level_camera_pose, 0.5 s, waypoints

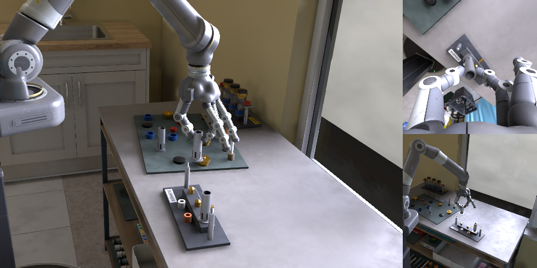R 23 536 1165, 4 100 -2, 91 -5 -41, 20, tips 0 -23 175, 30 101 174, 0 20 177, -30 99 175. Base. Camera 759, 3 42 91, 100 -6 0
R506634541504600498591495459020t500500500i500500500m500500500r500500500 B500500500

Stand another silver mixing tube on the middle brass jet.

R508646521504600498591495459006t500513496m500481493
